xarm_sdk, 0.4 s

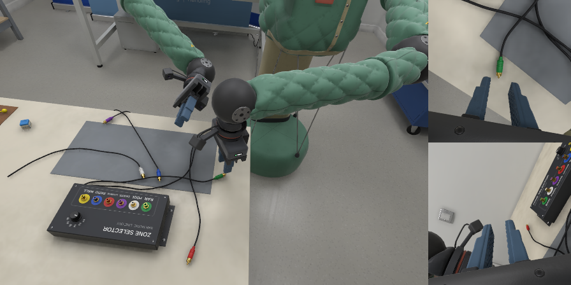R 670 -554 157, 97 -23 0, -13 -56 -82, 18. L 735 -445 58, 0 1 -100, -96 -29 0, 27. Camera 1093 -519 556, -65 7 -75, 5 100 5
right.set_servo_cartesian([670.5, -554.5, 157.4, -90.1, -35.3, -103.0])
right.set_gripper_position(141)
left.set_servo_cartesian([734.9, -445.2, 58.4, -179.9, 0.4, -73.4])
left.set_gripper_position(208)

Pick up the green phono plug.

right.set_servo_cartesian([670.7, -554.0, 157.7, -90.1, -35.1, -103.1])
left.set_servo_cartesian([735.3, -444.1, 54.4, -179.8, 0.2, -72.4])
